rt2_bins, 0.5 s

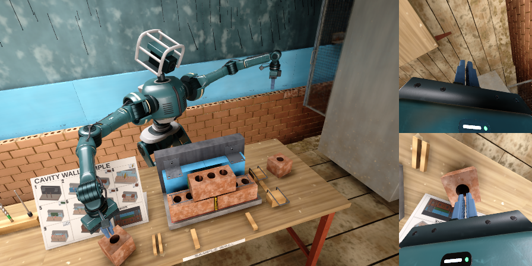R 445 -642 864, 2 0 -100, 11 -99 0, 6. L 419 620 1047, -1 0 -100, -36 93 0, 5. Base. Camera 1062 -731 1555, -62 60 -51, 72 69 -7

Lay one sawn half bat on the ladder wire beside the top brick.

0 128 128 128 128 128 128 237 128 128 128 128 128 128 238 128 129 128
